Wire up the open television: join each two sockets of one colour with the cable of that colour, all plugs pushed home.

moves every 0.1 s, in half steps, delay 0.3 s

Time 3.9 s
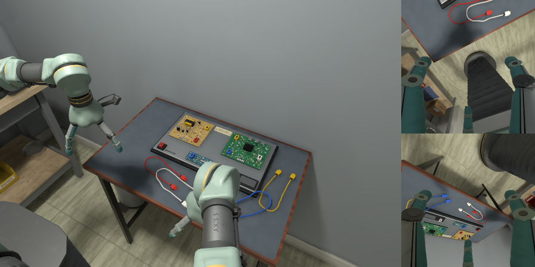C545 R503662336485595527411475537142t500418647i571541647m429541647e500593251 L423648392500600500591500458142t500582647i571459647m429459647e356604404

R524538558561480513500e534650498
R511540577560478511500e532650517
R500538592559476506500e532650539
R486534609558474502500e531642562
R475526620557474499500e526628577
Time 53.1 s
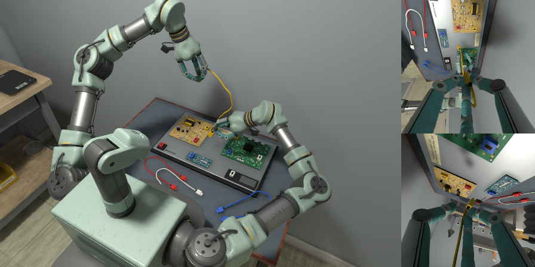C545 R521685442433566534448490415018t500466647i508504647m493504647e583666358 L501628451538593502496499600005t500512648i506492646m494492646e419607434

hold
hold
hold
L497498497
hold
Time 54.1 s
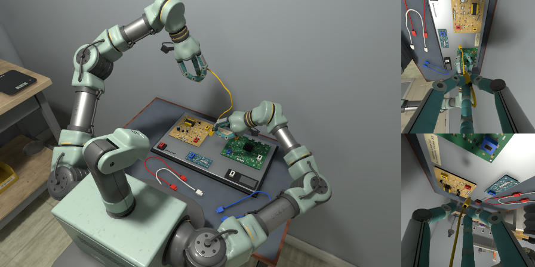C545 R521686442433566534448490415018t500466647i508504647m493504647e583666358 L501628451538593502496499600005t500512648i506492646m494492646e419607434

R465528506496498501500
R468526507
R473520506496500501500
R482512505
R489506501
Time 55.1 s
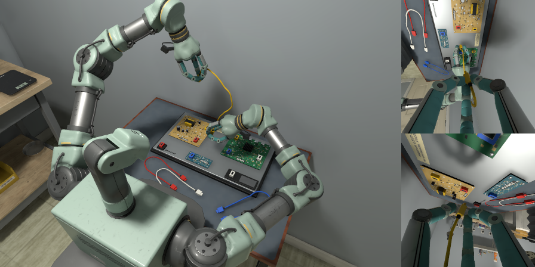C545 R514692444432566531448486415018t500466647i508504647m493504647e580670362 L501628451538593502496499600005t500512648i506492646m494492646e419607434

Rt500523499
Rt500524497
Rt500524492
Rt500530488i494494497m505495497
Rt500532484i492489494m507489494
Rt500535478i489482491m510482491
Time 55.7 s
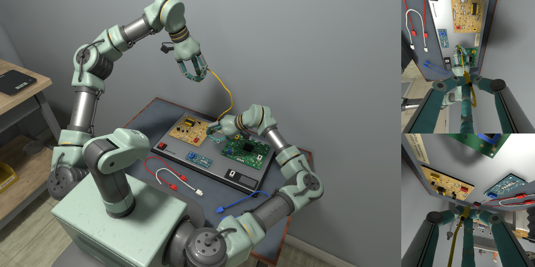C545 R514692444432566531448486415007t500483649i507506646m494505646e580670362 L501628451538593502496499600005t500512648i506492646m494492646e419607434

Rt500537471i487474486m511475487
Rt500538466i487470484m512470484
Ri486470482m513470483
hold
hold
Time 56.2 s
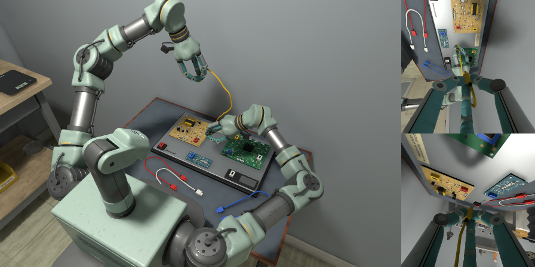C545 R514692444432566531448486415007t500490649i506511647m494510647e580670362 L501628451538593502496499600005t500512648i506492646m494492646e419607434

hold
R504496499499504497500 L500506500500496500500
R511494499495512494500 L501518504500490500500
R525492500490522491500 L505538510502480501500
R536490499483534486500 L507558517502472501500
R553488498478548483500 L512582523504462499500
R564486497475558479500 L514602530504452499500
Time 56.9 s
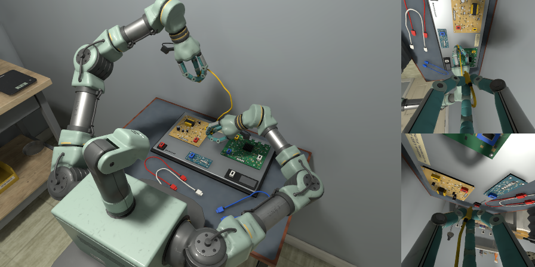C545 R514692444433567532447486416006t500489648i506509646m494509646e580669362 L501629451537593503495499600005t500512648i506492646m494492646e419607434

R574486498474568477500 L516616535507446498500
R578484500474576477500 L518624537508442496500
R582484501478580476500 L519630540508440494500
R582484501482582477500 L519632540509438490500
R582484501486584477500 L519632540510438488500
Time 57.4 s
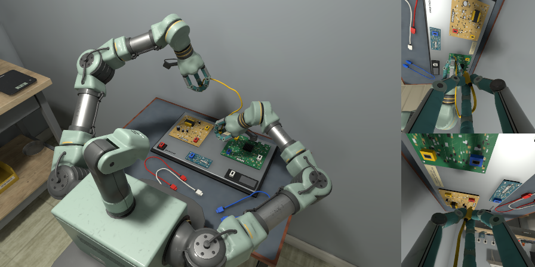C545 R525691444452578539423484438006t500489648i506509646m494509646e582661359 L504644456535593514470497595005t500512648i506492646m494492646e418615439

R584484501493584477500 L519630540511440487500
R584484501497586478500 L519630540511442487500
R584486501503584478500e487454507 L519630540509446486500
R585486502504578480500 L518628537509452486500
R587488503508568482500 L516624535508460488500
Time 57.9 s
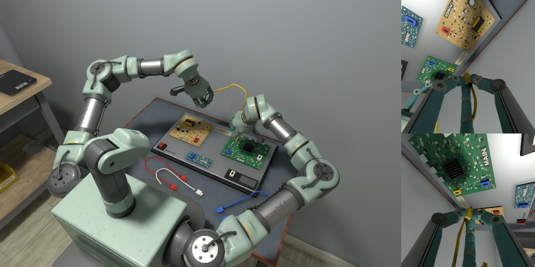C545 R542689445487588545401492488006t500489648i506509646m494509646e582650358 L508670465530590533435494576005t500512648i506492646m494492646e420628445

R585488502507556485500 L514610528507470490500
R577490501508544488500 L512594523504480493500
R563492501505528491500 L506570514
R549494499504516495500 L502550507
R530496499 L499528502501498498500
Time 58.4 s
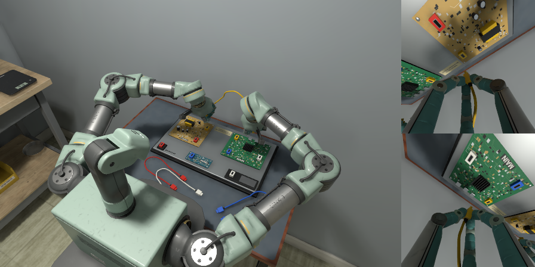C545 R559687446521587545407504536006t500489648i506509646m494509646e581642358 L511694473525585546415497553005t500512648i506492646m494492646e426642449

hold
R503498499500502500500
hold
hold
hold
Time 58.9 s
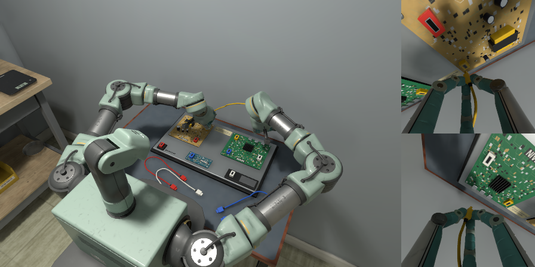C545 R569687446530585544412506548006t500489648i506509646m494509646e582642357 L512704475524584548412498548005t500512648i506492646m494492646e427649450

L494498498500496500500
L492500498499492502500
L492504498499492502500
L494506498
L496508499
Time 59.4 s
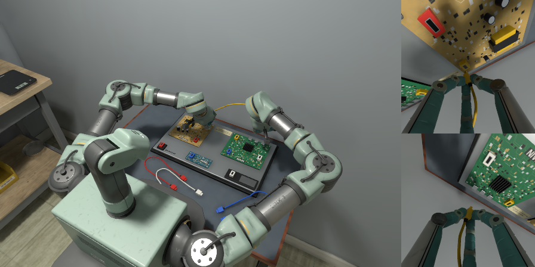C545 R569687446530585544413506548006t500489648i506509646m494509646e581642357 L512705475525584548412498548005t500512648i506492646m494492646e427650450

L496508499500498500500
L498508499
L498510499
L499514497
L497518497
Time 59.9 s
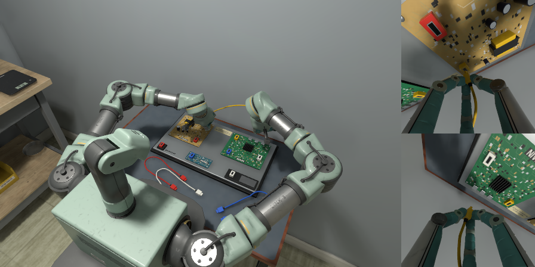C545 R569687446530585544413506548006t500489648i506509646m494509646e581642357 L511706475522584549411497545005t500512648i506492646m494492646e428650450

L497522497
L497526497
L495532496
L497536497
hold
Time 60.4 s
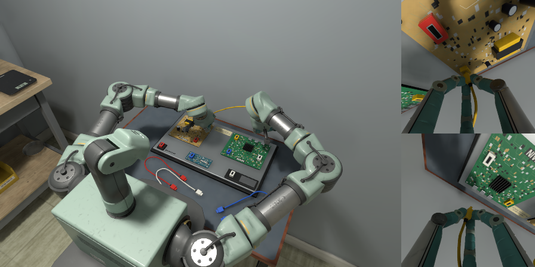C545 R569687446530585544413506548006t500489648i506509646m494509646e581642357 L511708475522584549410497544005t500512648i506492646m494492646e428652450

hold
R500498500 L496520499t500490496i498508498m503507498
L496512499t500483493i496512497m505512496
L496504499t500476488i495517494m508517493
L496496501t500469483i493522492m511521490
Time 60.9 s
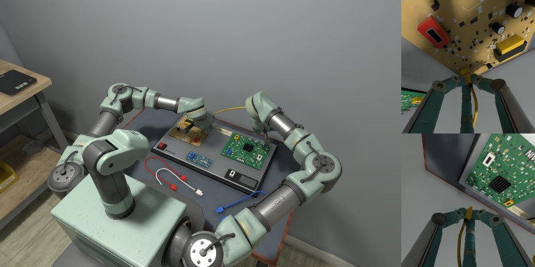C545 R569686446530585544413506548006t500489648i506509646m494509646e581642357 L511710475523583550411497545005t500512647i506492645m494492646e428653450

L497494501t500464477i492526489m513525486
Lt500463473i490528485m514528483
hold
hold
Lt500503497i509499500m491499500
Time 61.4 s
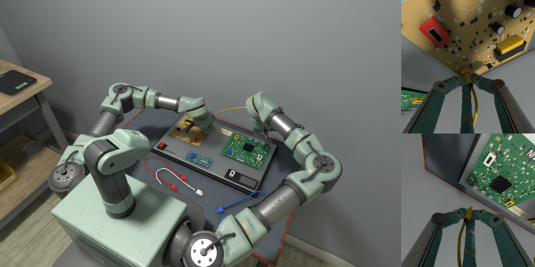C545 R569687446530585544413506548006t500489648i506509646m494509646e581642357 L511710474522584549411497545005t500513649i506493647m494492647e428653450

Lt500513496i519494499m482494499
Lt500516496i523493499m478493499
Lt500514498i522493499m478493499
Lt500505501i518494500m485495499
Lt500499501i505498501m491496499
L499494497t500497501i495501501m496498500
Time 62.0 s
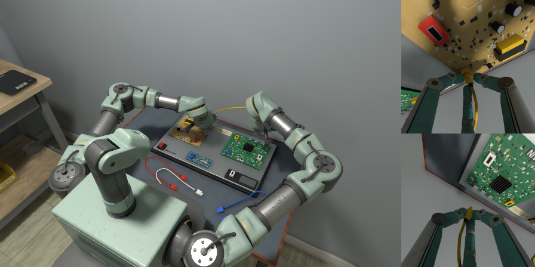C545 R569687446530585544413506548006t500489648i506509646m494509646e581642357 L511709475522584549410497544026t500523645i516490645m482489646e428652450

L497490495t500498501i492502502m500499501
L495480490496500501500i493502501m502501502
L490470484491500503500m504502502
L485460474481500509500m505502501
L480456462472500514500m505502501
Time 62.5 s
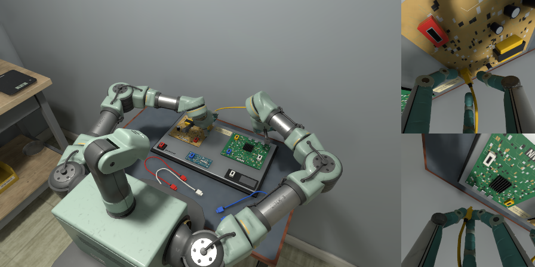C545 R569687446530585544413506548006t500489648i506509646m494509646e581642357 L511709475522584549410497545047t500527646i528486646m468484645e428652450

L476454450460500519500m505502500
L469454444453500523500m504502500
L463456444447500523500
R496498499 L458456449447500523500
R491498503 L454460460453500521500
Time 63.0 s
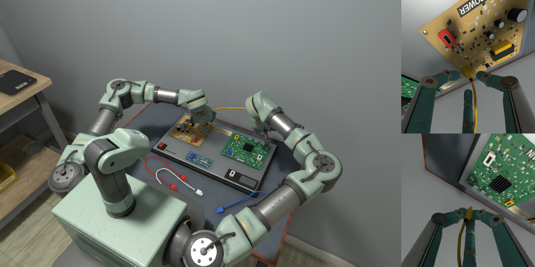C545 R569687446530585544413506548006t500489648i506509646m494509646e581642357 L509704471518590540411497545038t500526647i523487647m475486647e428647449

R481500507 L451462476464500516500
R464504516 L447470494475500511500
R443508526 L445476508483500507500
R421518538 L446484517
R405530548 L447490521
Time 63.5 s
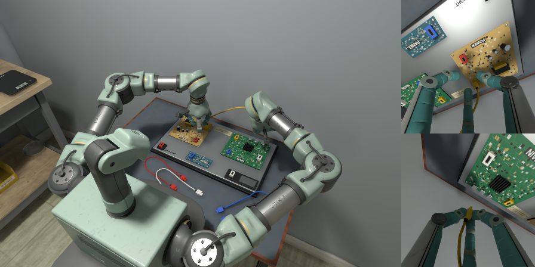C545 R568687446530585544413506548006t500489648i506509646m494509646e581642357 L501696460503600507411499545036t500526647i523487647m478487647e429640448

R401548548 L450494524
R406562546 L453496523
R423570537 L458498520
R442570526 L465498516
R464560514 L473498512
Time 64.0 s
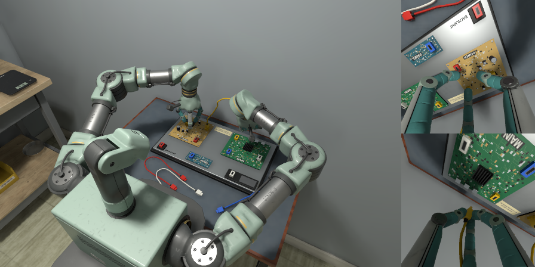C545 R555691454530585544413506548006t500489648i506509646m494509646e574643368 L491693463500600500411500545036t500526647i523487647m478487647e422638448

R481548507 L481496507
R491528501 L489496503
hold
hold
L499498497
